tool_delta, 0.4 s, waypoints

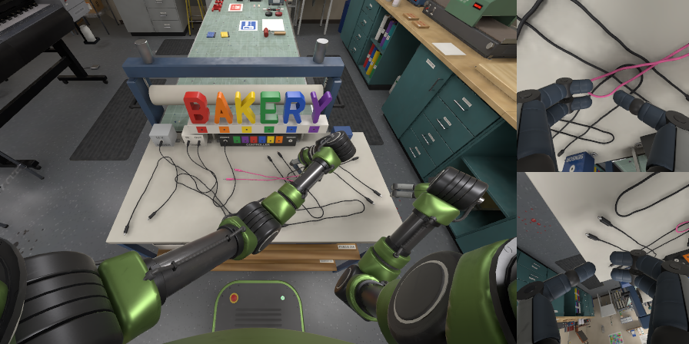R 478 585 319, -12 87 48, -98 -19 10, 17, tips 0 -17 129, 12 17 131, -12 16 130. L 188 667 445, 2 100 3, -85 0 53, 24, tips 0 21 130, 12 -20 131, -12 -20 131. Base. Head 0 55. Camera 720, 0 82 57, 100 0 0

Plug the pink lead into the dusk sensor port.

R500501500t500500499i500500500m500500500 L620646494494485488499t500500500i500500500m500500500 B500500500
